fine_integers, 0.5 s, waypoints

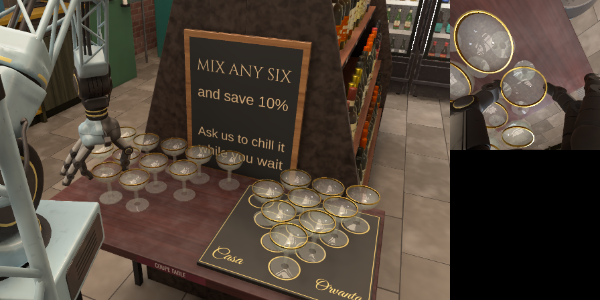R 649 51 94, 1 0 -100, -48 87 -1, 79, tips 0 -56 176, 30 116 164, 0 47 178, -30 116 164. Base. Camera -348 -346 721, 88 3 -48, 4 -100 2
64927,5071,9433,-7844,30357,-82,7939,0,-5561,17614,3034,11621,16382,0,4708,17795,-3034,11588,16409,0,0,0

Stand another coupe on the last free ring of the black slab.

64877,4917,18869,-7815,30369,-90,6386,0,-4283,17509,3034,10076,17403,0,3112,17596,-3034,10041,17432,11,-1,0
